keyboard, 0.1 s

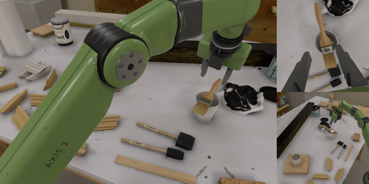R 223 320 455, 15 94 32, 81 7 -58, 52. Camera 504, 0 64 77, 100 0 0

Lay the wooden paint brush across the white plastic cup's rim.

> r3 s1
